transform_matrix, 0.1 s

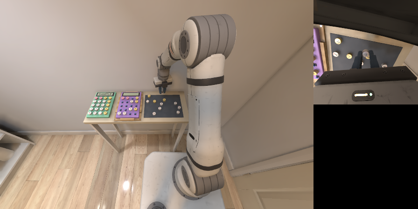R 554 132 65, 1 0 -100, 32 -95 0, 19. Camera -1 152 628, 61 2 -79, 3 -100 0
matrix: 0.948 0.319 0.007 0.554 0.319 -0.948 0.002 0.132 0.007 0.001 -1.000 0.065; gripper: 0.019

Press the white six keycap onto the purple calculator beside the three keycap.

matrix: 0.718 0.696 0.006 0.538 0.696 -0.718 0.005 0.162 0.007 0.001 -1.000 0.073; gripper: 0.009
